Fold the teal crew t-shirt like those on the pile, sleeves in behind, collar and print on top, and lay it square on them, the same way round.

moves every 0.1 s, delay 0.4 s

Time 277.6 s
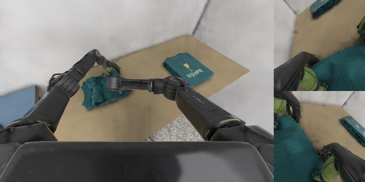C558 R473645337485599498561511578042t516521623i521577625m504580625r487578622l473579609e540585302 L450643380496599489419490442058t516487625i521415626m504412625r487414621l474415610e420581301 E500557

R500499498499500501500t499487503i500505501m500502501r500503500l500503500 L500499497499500502500t499513502i500496501m500498501l499497499
R500499498499500501500t499487503i500505501l500504500 L499499497t499514502i500495501r500498500l500498499
R500499498499500501500i500502500m500499500r499500500l500501500 L498499497499500501500t499509501i501500500m500501501r500501500l500501499
R499499497499500501500t500494501m500499500r500499500 L498499496499500501500t500506501
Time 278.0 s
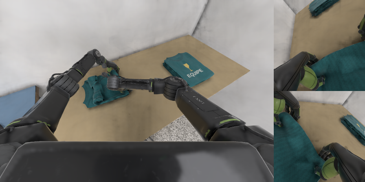C558 R473645336484599496562513578022t516533622i521569624m504573624r487572622l472574609e540585302 L449644379494599487419488442033t516472622i521425625m504422624r487422621l473421610e419580301 E500557

R499499497499500501500t500503500i500499500r500494500l500494500 L498500496499499502500t500496500m500501500r500505500l500505500
R500499498499500501500t500509498i500497500 L498500497499499502500t501485498i499506499m500502499
R500499498499500501500t501517496i500493499m500497499 L498500497499500502500t502474495i499511499m500505499
R500499498499500501500t502523494i500488498m500495499 L499499497t503470491i499515497m500508499r500503500l500503500
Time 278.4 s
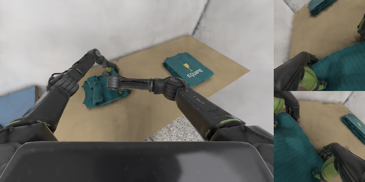C558 R472645335482598494562515577038t515521625i521574625m504574625r487574622l472577609e540585302 L448643379492599486419485443047t515484624i521422625m504421625r487421621l473419609e419580301 E500557

R500499498499500501500t502525491i499486497m500493498r500499500l500498500 L499499497499500501500t502476492i500514497m500509499r500504500l500504500
R500499498499500501500t501518494m500493499r500497500l500497500 L499499497498500501500t501486495i500510498m500508499r500506500l500506500
R500499498499501501500t501510496i500492498m500494499r500495500l500496500 L500498498499500502500t501491498r500506500l500506500
R500499498499501501500t500505499i500493499m500497500l500496500 L499498498t500493499m500504500r500506500l500506500
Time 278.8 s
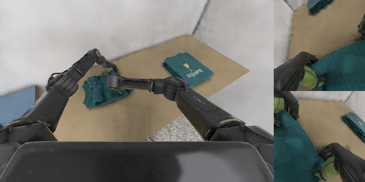C558 R472645335481598493561518577023t516532622i521569625m504572625r487569622l472571609e540585301 L447644378490598485420483442024t516467622i521430624m504425624r487426621l473424609e419580301 E500557

R500499498499500501500m500497500r500496500l500496500 L498499497499500501500t501492498i500508499m500504500r500505500
R499500498499500501500t500504499m500498500 L498500497499500501500t500493498m500504500r500504500l500504500
R500500498499500501500t500506499i500492498m500497500r500497500l500497500 L499499497499500502500t501488495i500511497m500506499r500503500
R500499497499500502500t500505499i500493498 L499499497r500503500l500503500
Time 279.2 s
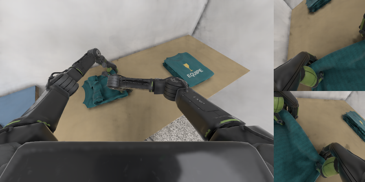C558 R471645334480597491562520576005t517544619i521564624m504565624r487565622l472568609e540585301 L446643377488598483420480443010t517459620i521435624m504432624r487432622l473430609e419579301 E500557

Rt501511496i500490497m500496499r500498500 L499499497499500502500t502483492i499513496m500507498
R500500498498500501500m500496499r500498500l500498500 L498500496t502482492i499514496m500507498
R500500498t500509497 Lt502482492r500502500l500501500
Rt500507497r500498500 Lm500507498r500503500l500501500
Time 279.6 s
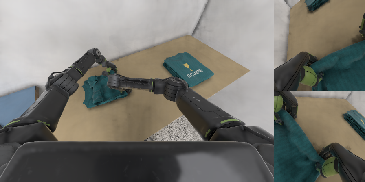C558 R471645334478597490562522576005t517543621i521563625m504564624r487562622l472564609e540586301 L445643377486597481421478443009t517459621i521436624m504434624r487436622l473435609e419579301 E500557

Rt499506498i499491498 Lt501483493l500502500
Rt500508497i499490498 Lt501482492i499514495
Rt500513494i499488496m500495498 Lt502480491i499515495m500507498
R500499499t501517492i499485495m501494498r501498500l500499500 L500499498r500502499
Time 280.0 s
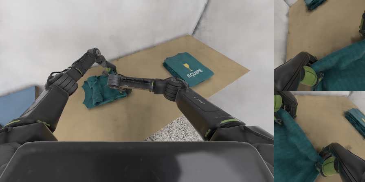C558 R470645333477596488561524575004t517544621i521564625m504563625r487561622l472561609e541586301 L445643376485597481421476443007t517459621i521437625m504435624r487438622l473437609e418579301 E500557

Rt501519491i499484495m501493498 Li500516495
Lt502480491m501508497r500503499l500501500
Rt502520490i500483494m500493497l501499500
Rt502521490i500482494m500493497r500498499l501498500 Lt502479490
R501499498 Lm500508497
Rm500492497l500499500 L500499498
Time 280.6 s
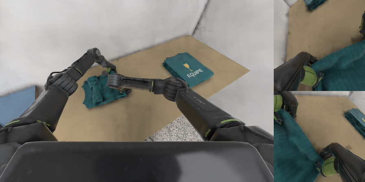C558 R470645333477597488561524575003t517544621i520563625m504561625r488559622l472560609e540586301 L445643376485597481421476443007t517458621i521437625m504436625r487439622l473439609e418579301 E500557

Rr500498500
Ri499481493l500499500 Li499517494
Rt501522489
hold
hold
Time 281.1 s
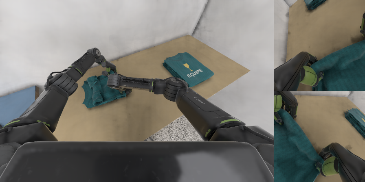C558 R470645333477597488561524575003t517544621i521563626m504561625r488558622l473558609e540586301 L444643376485597481421476443007t517458621i521437625m504436625r487440622l473439609e418579301 E500557

R501494499501500500500m501492497 L500494499
R501488499501499499500 L500488498501500499500
R501483499502499499500t502522489 L500483498502499498500
R501481499502499499500r500498499e500489505 L501481498502499497500
R501479499502499498500e500484507 L501478499502500497500
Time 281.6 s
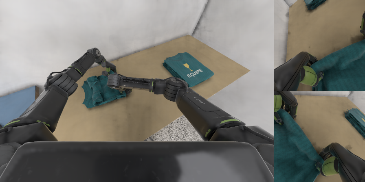C558 R470645333477597488561524575003t517544622i520563626m504561625r488557622l473557609e541586301 L444643376485597481421476443007t517458622i520437625m504436625r487440622l473439609e418579301 E500557

R502477499502498498500e499479509 L501476499502499497500
R501476499502498498500e499480508 L501474499503499497500
R501474499502499498500r500499500e499483506 L501473499503499496500
R501474498502498498500e499481506 L501474498502499496500
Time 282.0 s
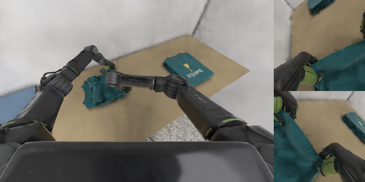C558 R470638333479597490560521577003t517544622i520563626m504561625r488557622l473557609e541583303 L444636376488598483421480442007t517459622i520437625m504437625r487440622l473439609e414578299 E500557

R501474499503498498500e499476507 L501474499502499497500
R502475500503498498500e499478506 L500474499503500497500
R501477499502498498500e499483504 L501476498503500497500
R501478499502499499500e498482503 L501478499502499497500e493491499
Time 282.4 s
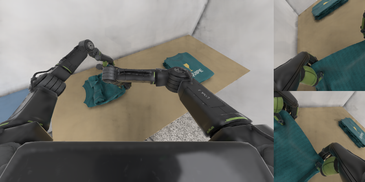C558 R470627333482598493559517579003t517544622i520563626m504561625r487556622l473557609e541575306 L444626376493599486421486440007t517459622i520437625m504437625r487440622l473439609e408576297 E500557

R501480498502499499500e498481503 L501480499502499497500
R502483498501499499500e499484502 L500482499502499497500
R501486499501499499500e498490501 L501486498
R501492499e498494501 L501492499
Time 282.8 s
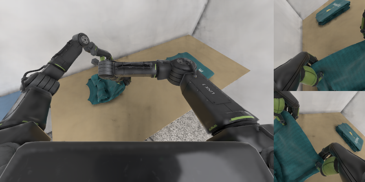C558 R471617333485599496557512581003t517544622i520563626m504561625r487556622l473557609e541565308 L444615376498600490421492440006t517458622i520437625m504437625r487440622l473439609e404573296 E500557

Re499499500 L501496499
hold
R501498499
hold
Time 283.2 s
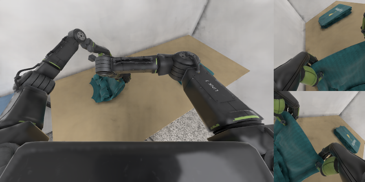C558 R471611333486599498556509582003t517544622i520563626m504561625r487556622l473557609e541559309 L444610376501600492421496439006t517458622i520437625m504437625r487440622l473439609e401570295 E500557

hold
hold
hold
hold
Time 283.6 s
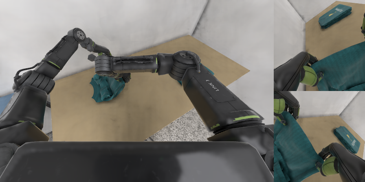C558 R471611333486599498556509582003t517544622i520563626m504561625r487556622l473557609e540559309 L444609376501600492421496439006t517458622i520437625m504437625r487440622l473439609e401570295 E500557

R502493499501499499500 L501494499501499499500
R503487500502498499500 L501490499502499498500
R504483500503497499500 L500487498502499498500
R505482500503497498500e504481502 L500487498502499498500
R505480501503497498500e503474502 L501485499502498498500
R506479501504497498500e505480501 L502485498502498497500
R507478502504497498500e505484500 L501482499503498497500
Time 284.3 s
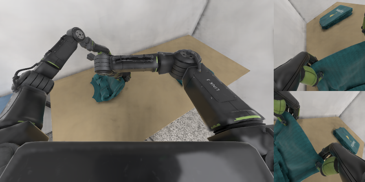C558 R471609333487599499555508583003t517544622i520563626m504561625r487556622l473557609e541557310 L445607376503600493421498438006t517458622i520437625m504437625r487440622l473439609e401570295 E500557

R508479502504496498500e506486500 L501484499503498498500e497498499
R509478502504496498500e507484500 L502483498502498497500
R509475504504496498500e507476499 L502479499503498496500
R510479504504495497500e509476498 L502483498503498497500
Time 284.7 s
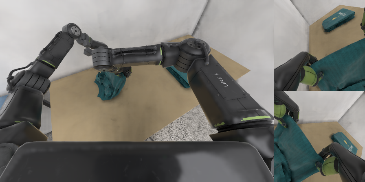C558 R473600335490599504551501586002t517544622i520563626m504561625r487556622l473557609e543549310 L445601376506600496423503436006t517458621i520437625m504437625r487440622l473439609e398569294 E500557

R511477504505495497500e512479498 L502479498504498497500
R513478505506494498500e514484498 L502479498503497497500
R514478506506493498500 L503480499503497496500
R517478508507492498500 L503479499504496496500
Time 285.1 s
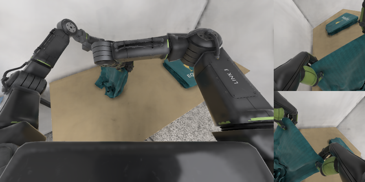C558 R477591337493599509545495589002t518545622i520563626m504561625r487556622l473557609e546541310 L445595376511599500425509434006t517458621i520437625m504436625r487440622l473439609e396568293 E500557

R518477510507491498500 L504478498505494496500
R520479510507491498500 L505477498506493496500
R521479511507492499500 L506477498506492496500
R522480513507492499500m500492496 L508477498506492496500
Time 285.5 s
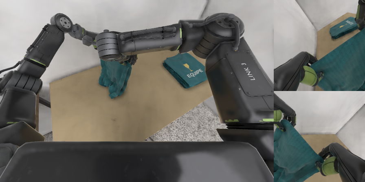C558 R482582340495598517536486592002t518545621i520564626m504561625r487556622l473557609e552533309 L446586376516599506428516432006t517458621i520437625m504436625r487440622l473439609e394566291 E500557

R522481513508491498500 L509478498505492495500m500508497
R522484513508491498500 L510479498505491495500
R522486514507492498500 L510480498506491496500t502479490l500501500
R522487514506491499500m501492497r500499500 L511481498506492496500
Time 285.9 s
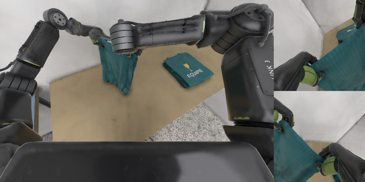C558 R489573346495596527524475594002t519545621i520564626m504561625r487556622l473557609e564528308 L448577376521597515437525427006t517458621i521437625m504437625r487440622l473439609e391566289 E500557

R522488514506491500500 L511483498506492496500
R521489514506491501500 L512486498505491497500
R521490514505491501500i500479492l500499500 L513488497505490498500
R520491515505491501500 L514488497505489499500
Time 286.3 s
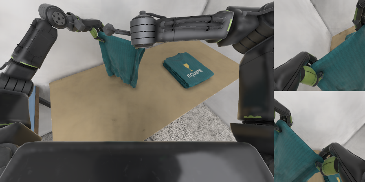C558 R498566353493593537510464593002t519545621i520564626m504560625r487556622l473557609e576527304 L452568376525593526449535422006t516458621i521437625m504437625r487440622l473440609e389565288 E500557

R520491515505492501500 L515489497504489499500e507498507
R519492515505492501500 L515490497504490499500e508498508
R518493514504492501500 L515491497504491499500
R517495513504493501500 L515492497504491499500
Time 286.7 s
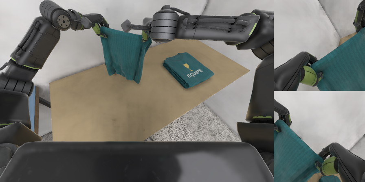C558 R506562360487590543497457590001t520545621i520564626m504560625r487555622l473557609e589529299 L457562375525590537461544419006t516458621i521437625m504437625r487440622l473440609e389565288 E500557

R516495513504494501500 L515492497504492498500
R515496513504494501500 L514494498504493499500
R513496512503494501500 L513495498503493499500
R512497510503495500500 L512495497503493499500
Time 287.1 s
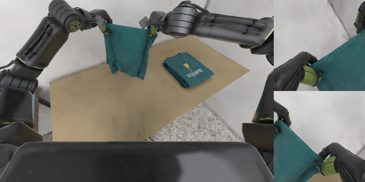C558 R513558366481586547486451586001t520546621i519564626m504560625r487555622l473557609e598532294 L463558375520587545475549417006t516458621i521437625m504437625r487440622l473440609e393564291 E500557

R510498508502496500500 L510496497503494500500
R505498505 L506497498
R502498501501499501500
L499499499500500499500
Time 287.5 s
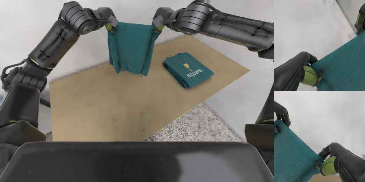C558 R519557372476584549478446581001t520546621i519564626m504560625r487555622l473557609e604535290 L469555375516584552486554417006t515458621i521437625m504437625r487440622l473440609e398565295 E500557

hold
hold
R500499499
hold
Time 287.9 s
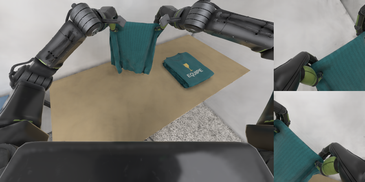C558 R522556375473583550475444579001t520546621i519564626m504560625r487555622l473557609e605535289 L471555375513583555490556418006t515458621i521437625m504436625r487440622l473440609e401566297 E500557

L499498498
L498498498
hold
hold
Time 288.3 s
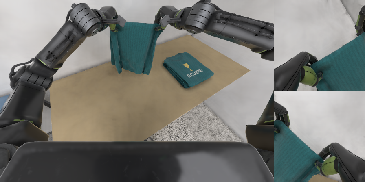C558 R522556375473582550475444579001t520546621i519564626m504560625r487555622l473557609e606536289 L472555375514583555490556418006t515458621i521437625m504436625r487440622l473440609e402566297 E500557

hold
hold
hold
hold
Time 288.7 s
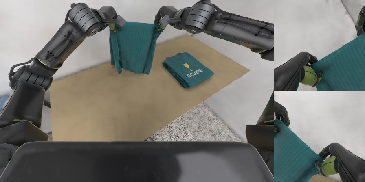C558 R522556375473582550475444579001t520546621i519564626m504560625r487555622l473557609e605536289 L471555375514583555490556418006t515458621i521437625m504436625r487440622l473440609e401566297 E500557

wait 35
R500498504e496497503 L500500504
R500497509500501500500e494497505 L500501509
R500496514501501500500e491496507 L499503514501500500500
R499497516e490498508 L499503516
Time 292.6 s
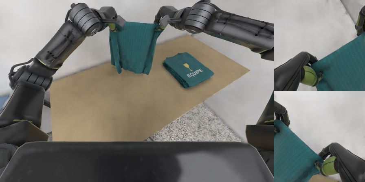C558 R522556375473582550475444579001t520546621i519564626m504560625r487555622l473557609e605536289 L471555375513583555490556418006t515458621i521437625m504436625r487440622l473440609e401566297 E500557

R499496518501501500500 L500504518501500500500
R500495519501501500500 L500503519
R500495520502501500500 L500504520502500500500
R500495520502501501500 L500503520r501503499
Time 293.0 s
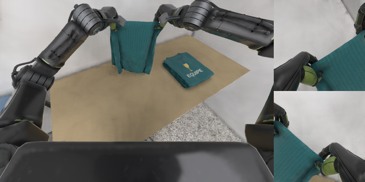C558 R522556380473582550476444579001t520546621i519564626m504560625r487555622l473557609e603534291 L471556380513582555490556418006t515458621i521437625m504436625r487440622l473440609e402566298 E500557

R500495519 L499504519
R500495517501501500500 L499503517e507497504
R500496513501501500500 L500502513502499500500
R500496510501501501500 L499501510
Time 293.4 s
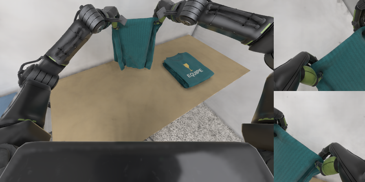C558 R521554390474581552477443578001t520546621i519564626m504560625r487555622l473557609e599534294 L472558389514582556490558419006t515458621i521437625m504436625r487440622l473440609e406567300 E500557

R500497505 L499502505
R501497501501501500500
hold
hold
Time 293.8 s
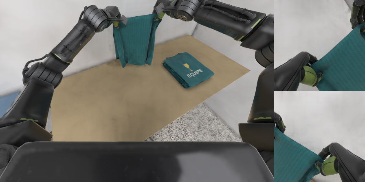C558 R521553397474581553478442578001t520546621i519564626m504560625r487555622l473557609e594534297 L472559396513581557490559420006t515458621i521437625m504437625r487440622l473440609e409566301 E500557

R500499498
hold
R500495498e498494500 L500495499e501495501
R500487498e498487500 L500487499e501488501
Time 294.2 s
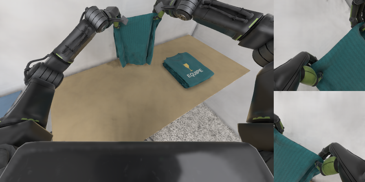C558 R521553398475581554479441578001t520546621i519564626m504560625r487555622l473557609e593534298 L472560398513581558491559420006t515458621i521437625m504437625r487440622l473440609e410566302 E500557

R500481498e498483501 L499481499e501484501
R500482498e499484501 L499482498e501484500
R500489499e499490502 L500489498e501489500
hold
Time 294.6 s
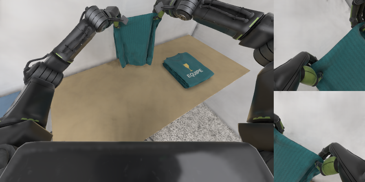C558 R521553398475581553479441578001t520546621i519564626m504560625r487555622l473557609e593534298 L472560398513581558491559420006t515458621i521437625m504437625r487440622l473440609e410566302 E500557

hold
hold
hold
hold
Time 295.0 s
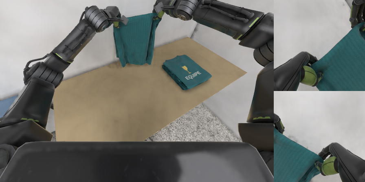C558 R521553398475581554479441578001t520546621i519564626m504560625r487555622l473557609e593534298 L472560398513581558491559420006t515458621i521437625m504437625r487440622l473440609e410566302 E500557

hold
B500499500
B500496501
R501498498 B501491504
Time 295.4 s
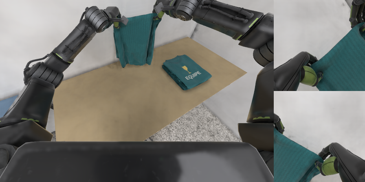C558 R521553398475581554479441578001t520546621i519564626m504560625r487555622l473557609e593533298 L472560397513581558491559420006t515458621i521437625m504437625r487440622l473440609e410566301 E500557

L501498499500500500500 B501485506
B501480507
B501475509
B502470511
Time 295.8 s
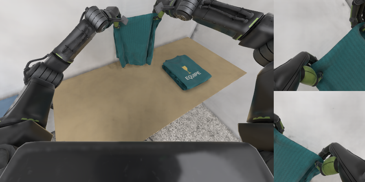C558 R521553398475581554479441578001t520546621i519564626m504560625r487555622l473557609e593533298 L472560398513581558491559420006t515458621i521437625m504437625r487440622l473440609e410566302 E500557

L501499498 B503465513
B503461515
B503457517
B503453518
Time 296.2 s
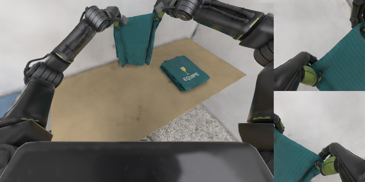C558 R522553398475581554479441578001t520546621i519564626m504560625r487555622l473557609e592533297 L472560398514581557491559420006t515458621i521437625m504437625r487440622l473440609e409566302 E500557

B504449519
B504446520
B504443521
B505441522
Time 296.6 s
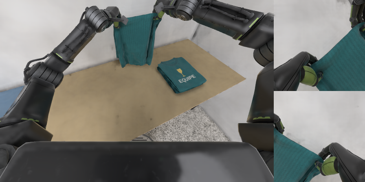C558 R521553398475581554479441578001t520546621i519564626m504560625r487555622l473557609e591533297 L472560398514581558491559420006t515458621i521437625m504437625r487440622l473440609e408566302 E500557

B505439523
B505437524
B505436524
B505434525
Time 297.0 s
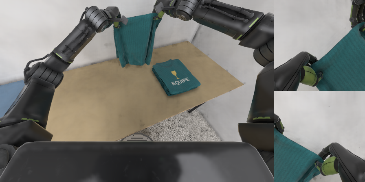C558 R521553398475581554479441578001t520546621i519564626m504560625r487555622l473557609e590533297 L472560398513581558491559420006t515458621i521437625m504437625r487440622l473440609e408566302 E500557

B505434525
B506434525
B506434525
B505435525
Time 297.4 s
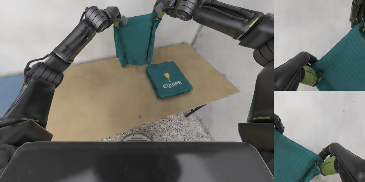C558 R521553398475581554479441578001t520546621i519564626m504560625r487555622l473557609e590533297 L472560398514581558491559420006t515458621i521437625m504437625r487440622l473440609e407566302 E500557

B505436524
B505438523
B505440523
B504443522
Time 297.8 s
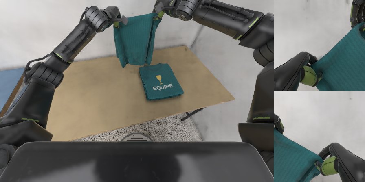C558 R521553398475581554479441578001t521546621i519564626m504560625r487555622l473557609e590533297 L472560398513581558491559420006t515458621i521437625m504437625r487440622l473440609e407566302 E500557

B504445521
B504448519
B504451518
B503455517
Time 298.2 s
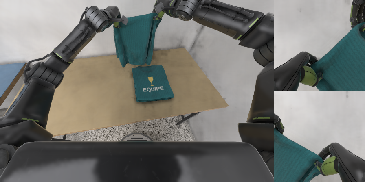C558 R521553398474580554479441578001t521546621i519564626m504559625r487555622l473557609e590533297 L471560398513581558491559420006t515458621i521437625m504437625r487440622l473440609e407566302 E500557

B503460515
B502464513
B502468512
L497499498 B502473511
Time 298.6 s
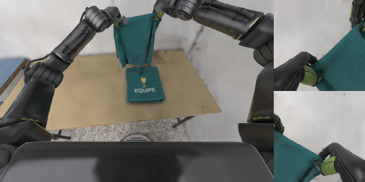C558 R521553398474580554479441578001t521546621i519564626m504559625r487555622l473557609e590533297 L472560398513581558491559420006t515458621i521437625m504437625r487440622l473440609e408566302 E500557

B502478508
B501483506
B500489504
B500494503
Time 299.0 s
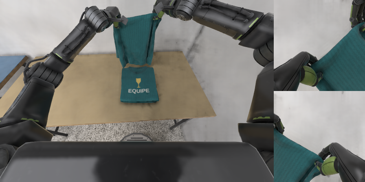C558 R521553398474580554479441578001t521546621i519564626m504559625r487555622l473557609e591533297 L471560398513581558491559420006t515458621i521437625m504437625r487440622l473440609e408566302 E500557

hold
hold
hold
hold
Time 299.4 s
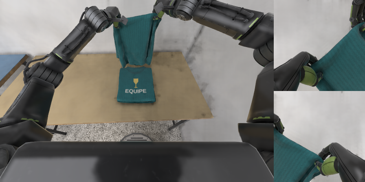C558 R521553398474580554479441578001t521546621i519564626m504559625r487555622l473557609e592533297 L471560397513581558490559420006t515458621i521437625m504437625r487440622l473440609e409566301 E500557

hold
R501499498
hold
hold
